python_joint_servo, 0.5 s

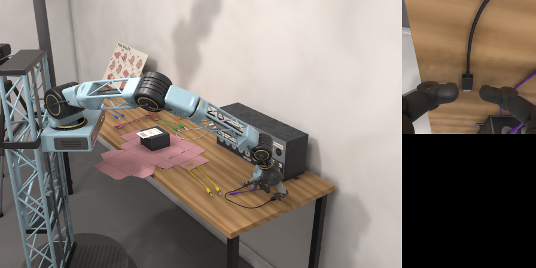R joints 38 70 37 66 -20 44 -143, 927 -200 31, 23 28 -93, -67 74 6, 26, tips 0 -26 158, 30 125 157, 0 24 160, -30 125 157. Torso joints 537. Base. Camera 611 -1929 1112, 1 91 -42, 100 -1 0
arm.servo_j([0.658, 1.227, 0.652, 1.148, -0.353, 0.771, -2.493])
arm.gripper.move(0.026)
arm.move_thumb(0.000, -0.026, 0.158)
arm.move_index(0.030, 0.125, 0.157)
arm.move_middle(0.000, 0.024, 0.160)
arm.move_ring(-0.030, 0.125, 0.157)
torso.move(0.537)
base.move(0.000, 0.000, 0.000)

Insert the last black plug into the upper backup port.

arm.servo_j([0.652, 1.264, 0.646, 1.134, -0.361, 0.744, -2.501])
